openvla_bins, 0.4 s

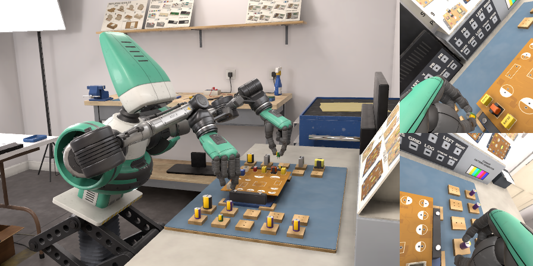R 73 132 1096, 6 98 20, 60 12 -79, 13, tips 15 27 125, 16 66 126, 6 43 70, -10 41 64, -22 40 56. L 249 58 1314, 6 98 19, -78 -7 62, 1, tips 15 -35 124, 16 -57 125, 7 -45 63, -10 -42 56, -22 -41 51. Base. Camera 1282, -3 -98 -20

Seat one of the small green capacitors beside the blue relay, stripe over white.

113 157 70 130 205 144 33 128 128 128 128 128 128 128 128 130 128 127 129 128 128 129 101 132 113 130 226 150 0 128 128 128 128 128 128 128 128 128 128 128 128 128 128 128 128 128 128
